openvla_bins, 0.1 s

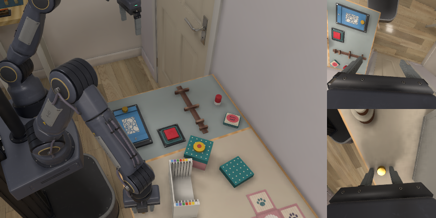R -68 335 939, 0 65 76, 99 -9 8, 45. L -131 -337 1108, 0 65 76, -54 -64 55, 110. Base. Camera 1794, 0 -66 -76

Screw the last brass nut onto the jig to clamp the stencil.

128 128 128 128 127 127 11 128 128 128 128 128 128 255 128 128 128
